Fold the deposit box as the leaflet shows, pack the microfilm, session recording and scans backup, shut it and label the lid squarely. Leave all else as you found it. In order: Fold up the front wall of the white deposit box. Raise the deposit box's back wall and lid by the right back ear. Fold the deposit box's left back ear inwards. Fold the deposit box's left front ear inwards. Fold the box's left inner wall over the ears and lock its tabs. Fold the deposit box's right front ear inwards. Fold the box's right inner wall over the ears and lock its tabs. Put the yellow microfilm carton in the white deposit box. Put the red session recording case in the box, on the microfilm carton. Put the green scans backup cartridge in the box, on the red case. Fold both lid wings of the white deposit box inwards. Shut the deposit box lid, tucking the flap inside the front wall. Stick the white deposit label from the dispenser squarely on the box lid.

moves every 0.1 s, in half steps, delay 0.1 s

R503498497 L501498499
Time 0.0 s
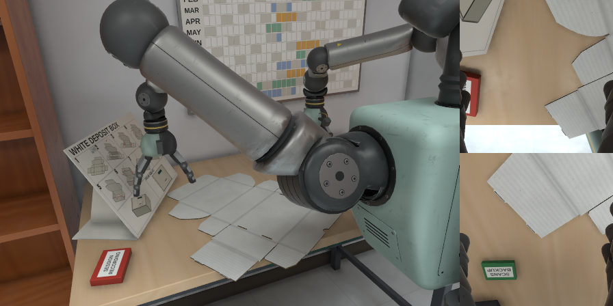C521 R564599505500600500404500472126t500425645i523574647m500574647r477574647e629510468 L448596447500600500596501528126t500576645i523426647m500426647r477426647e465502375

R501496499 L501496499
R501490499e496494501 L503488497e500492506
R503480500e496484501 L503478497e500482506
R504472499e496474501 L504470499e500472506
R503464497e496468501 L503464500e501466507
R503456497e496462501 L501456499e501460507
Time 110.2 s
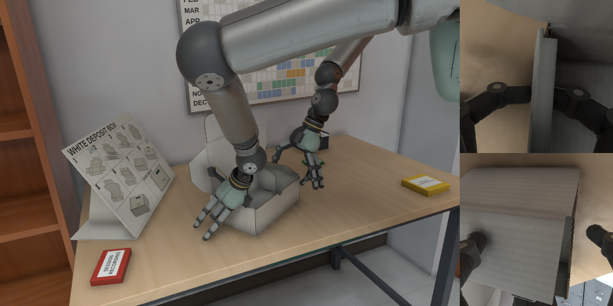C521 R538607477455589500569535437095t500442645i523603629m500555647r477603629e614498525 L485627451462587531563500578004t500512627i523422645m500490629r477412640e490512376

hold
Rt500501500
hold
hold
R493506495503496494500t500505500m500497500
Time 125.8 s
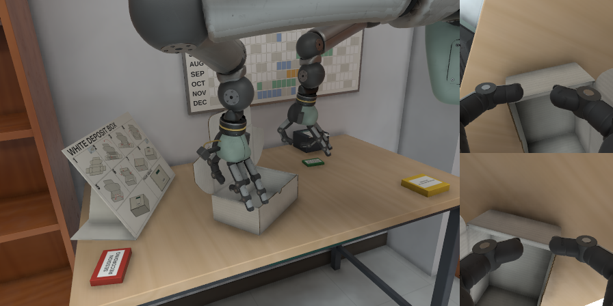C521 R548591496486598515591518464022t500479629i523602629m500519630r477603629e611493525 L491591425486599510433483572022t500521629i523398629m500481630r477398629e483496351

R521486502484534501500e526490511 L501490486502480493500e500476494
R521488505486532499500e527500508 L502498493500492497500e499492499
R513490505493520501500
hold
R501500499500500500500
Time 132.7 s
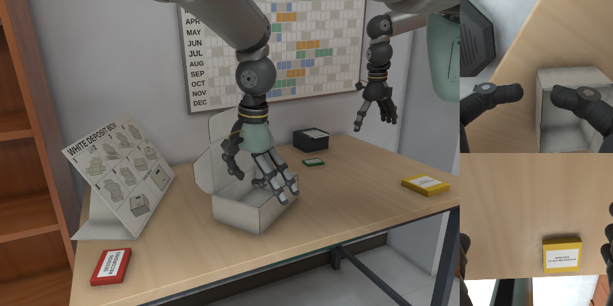C521 R619584520503600504591495541126t500426645i523573646m500573647r477572646e686490519 L503581409490599509423486563022t500521629i523398629m500481630r477398629e484483340

B515535458
B519545447
B522552439
B523552438
B522548442
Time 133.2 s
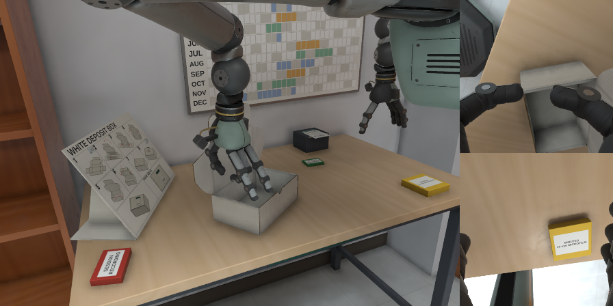C521 R622583510504600503596495527126t500426645i523573646m500573647r477572646e687490499 L490581418491599511434486574022t500521629i523398629m500481630r477398629e460483353

B517537455
B511526468
B504511485
hold
hold
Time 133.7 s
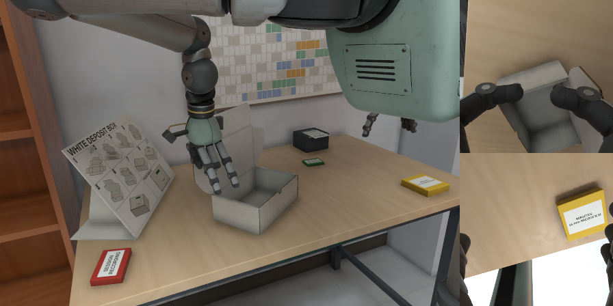C521 R622583499505600503599495512126t500426645i523573646m500573647r477572646e687491478 L478582429493599512446486583022t500521629i523398629m500481630r477398629e439483369

hold
hold
hold
hold
hold
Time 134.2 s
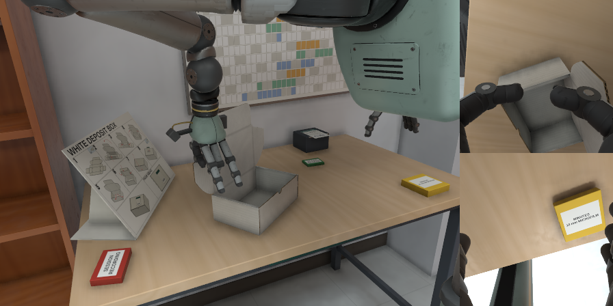C521 R623584500504600503599495512126t500426645i523573646m500573647r477572646e687490479 L479581429493599512446486583022t500521629i523398629m500481630r477398629e440483369

hold
hold
R527518491499488501500t500502500i500498500m500499500r500498500
R554538485497474503500t500505500i500495500m500495500r500496500
R572550481497468506500t500503501i500498500m500499500r500498500
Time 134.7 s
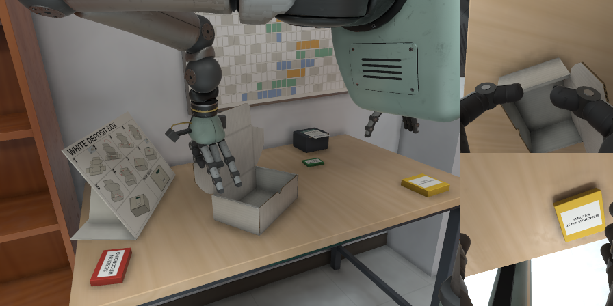C521 R625585499504600502599496515126t500426645i523572646m500573647r477572646e688491477 L479581429493599512446486583022t500521629i523398629m500481630r477398629e440483369

R569550480497472506500t500512504i500494502m500494502r500494502
R569556480497476503500t500501500i500499500m500499500r500499500
R563558483499482501500t500506502i500496501m500496501r500496501
R559564484t500512502i500493501m500494501r500493501
R552562485t500497498i500501499m500501499r500501499
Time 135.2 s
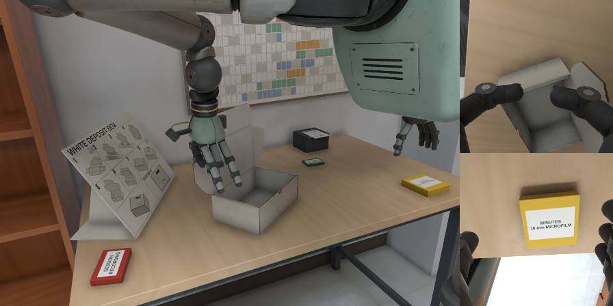C521 R643600495500600499592500539116t500433646i523567647m500567648r477567647e699493462 L479581429493599512446486583022t500521629i523398629m500481630r477398629e440483369

R534540490i500503499
R513512493
hold
hold
Rt500499500r500501500
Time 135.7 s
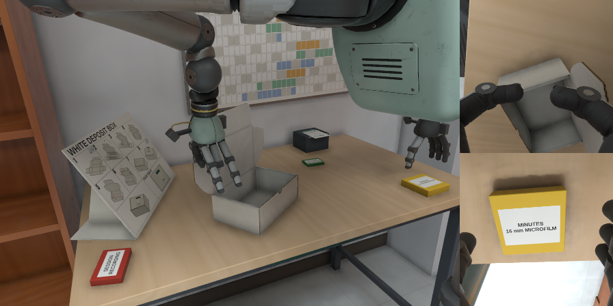C521 R651609493500600500592500539119t500431645i523567647m500568647r477567647e700493459 L479581429493599512446486583022t500521629i523398629m500481630r477398629e440483369

R499498499
R497498500
R494498500
hold
hold
